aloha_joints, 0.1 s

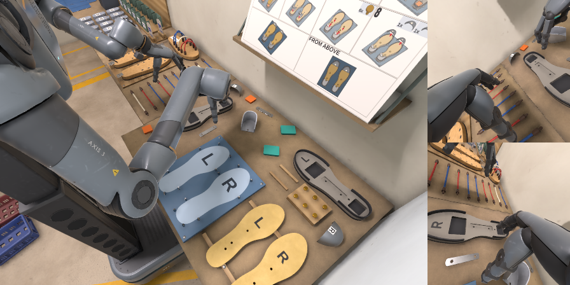R joints 7 23 -36 106 32 -61 -16, 483 -49 947, 0 0 -100, 57 82 0, 93, tips 17 -8 123, 29 101 125, 6 101 125, -13 40 67. L joints 0 63 -53 130 -3 -62 75, 408 191 984, -1 0 -100, -100 0 1, 96, tips 17 13 122, 29 -106 123, 6 -107 125, -18 -107 121. Torso joints 860. Base. Camera 199 -577 1529, 27 54 -79, 86 -51 -6
[0.004, 1.100, -0.923, 2.275, -0.046, -1.078, 1.317, 1.00, 0.017, 0.013, 0.122, 0.029, -0.106, 0.123, 0.006, -0.107, 0.125, -0.018, -0.107, 0.121, 0.127, 0.402, -0.631, 1.851, 0.566, -1.069, -0.274, 0.97, 0.017, -0.008, 0.123, 0.029, 0.101, 0.125, 0.006, 0.101, 0.125, -0.013, 0.040, 0.067, 0.860, 0.000, 0.000, 0.000]

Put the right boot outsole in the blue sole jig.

[0.004, 1.101, -0.923, 2.275, -0.046, -1.077, 1.317, 1.00, 0.017, 0.013, 0.122, 0.029, -0.106, 0.123, 0.006, -0.107, 0.125, -0.018, -0.107, 0.121, 0.201, 0.400, -0.685, 1.776, 0.679, -1.056, -0.408, 0.97, 0.017, -0.007, 0.123, 0.029, 0.101, 0.125, 0.006, 0.102, 0.125, -0.013, 0.040, 0.067, 0.860, 0.000, 0.000, 0.000]
